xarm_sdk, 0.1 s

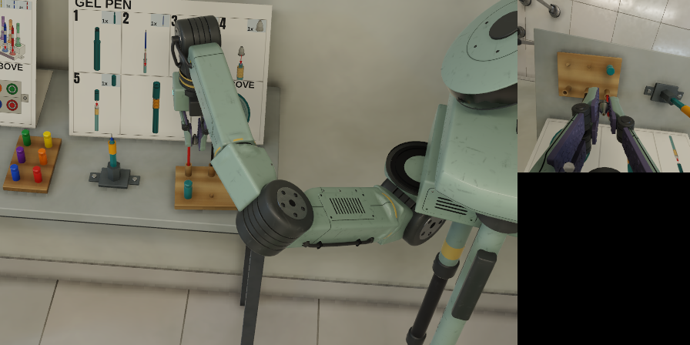R 657 -34 158, 0 0 -100, 92 39 0, 12. Camera 313 1101 1341, 12 -67 -73, -96 -26 7
arm.set_servo_cartesian([656.7, -33.8, 157.6, -179.9, 0.3, 112.7])
arm.set_gripper_position(84)

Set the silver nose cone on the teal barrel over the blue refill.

arm.set_servo_cartesian([676.2, -31.5, 178.0, -179.9, 0.3, 122.3])
arm.set_gripper_position(0)
